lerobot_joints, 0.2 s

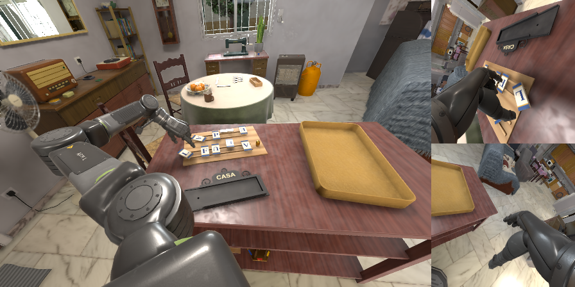R joints 120 32 -71 102 -98 104 -113, 461 -100 1187, 0 0 -100, 100 0 0, 96, tips 15 -12 123, 21 106 124, 4 106 125, -13 107 122, -28 104 102. L joints 98 122 -99 82 129 -75 -106, 183 660 880, 21 14 -97, -61 79 -1, 57, tips 15 2 124, 15 -96 125, 6 -44 74, -10 -40 66, -21 -39 60. Torso joints 242. Base. Head 62 38. Camera 75 80 1340, 32 70 -64, 88 -47 -7
{"right_j1.pos": 120.0, "right_j2.pos": 31.9, "right_j3.pos": -71.4, "right_j4.pos": 101.5, "right_j5.pos": -97.5, "right_j6.pos": 104.0, "right_j7.pos": -113.0, "right_grip.pos": 100, "right_thumb_x.pos": 14.9, "right_thumb_y.pos": -12.0, "right_thumb_z.pos": 123.1, "right_index_x.pos": 21.1, "right_index_y.pos": 105.6, "right_index_z.pos": 124.2, "right_middle_x.pos": 3.9, "right_middle_y.pos": 106.3, "right_middle_z.pos": 125.3, "right_ring_x.pos": -12.5, "right_ring_y.pos": 106.7, "right_ring_z.pos": 121.6, "right_little_x.pos": -28.1, "right_little_y.pos": 104.4, "right_little_z.pos": 102.2, "left_j1.pos": 98.3, "left_j2.pos": 122.4, "left_j3.pos": -98.8, "left_j4.pos": 81.5, "left_j5.pos": 129.1, "left_j6.pos": -75.5, "left_j7.pos": -105.5, "left_grip.pos": 59, "left_thumb_x.pos": 15.3, "left_thumb_y.pos": 2.0, "left_thumb_z.pos": 124.3, "left_index_x.pos": 15.2, "left_index_y.pos": -95.9, "left_index_z.pos": 125.4, "left_middle_x.pos": 5.9, "left_middle_y.pos": -43.6, "left_middle_z.pos": 74.3, "left_ring_x.pos": -10.1, "left_ring_y.pos": -39.9, "left_ring_z.pos": 66.3, "left_little_x.pos": -21.4, "left_little_y.pos": -39.0, "left_little_z.pos": 60.0, "t1.pos": 241.9, "forward.pos": 0.0, "left.pos": 0.0, "turn_left.pos": 0.0, "pan.pos": 61.8, "tilt.pos": 37.5}

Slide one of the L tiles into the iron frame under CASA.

{"right_j1.pos": 120.0, "right_j2.pos": 32.0, "right_j3.pos": -71.4, "right_j4.pos": 101.5, "right_j5.pos": -97.5, "right_j6.pos": 104.0, "right_j7.pos": -113.0, "right_grip.pos": 100, "right_thumb_x.pos": 14.9, "right_thumb_y.pos": -12.0, "right_thumb_z.pos": 123.1, "right_index_x.pos": 21.1, "right_index_y.pos": 105.6, "right_index_z.pos": 124.3, "right_middle_x.pos": 3.9, "right_middle_y.pos": 106.3, "right_middle_z.pos": 125.3, "right_ring_x.pos": -12.6, "right_ring_y.pos": 106.7, "right_ring_z.pos": 121.6, "right_little_x.pos": -28.2, "right_little_y.pos": 104.3, "right_little_z.pos": 102.2, "left_j1.pos": 98.6, "left_j2.pos": 122.4, "left_j3.pos": -99.2, "left_j4.pos": 80.7, "left_j5.pos": 128.9, "left_j6.pos": -75.8, "left_j7.pos": -107.0, "left_grip.pos": 59, "left_thumb_x.pos": 15.4, "left_thumb_y.pos": 2.2, "left_thumb_z.pos": 124.2, "left_index_x.pos": 15.2, "left_index_y.pos": -95.4, "left_index_z.pos": 125.1, "left_middle_x.pos": 5.7, "left_middle_y.pos": -43.7, "left_middle_z.pos": 73.9, "left_ring_x.pos": -10.2, "left_ring_y.pos": -39.9, "left_ring_z.pos": 66.4, "left_little_x.pos": -22.0, "left_little_y.pos": -39.0, "left_little_z.pos": 59.6, "t1.pos": 242.0, "forward.pos": 0.1, "left.pos": 0.1, "turn_left.pos": 0.0, "pan.pos": 61.6, "tilt.pos": 37.5}
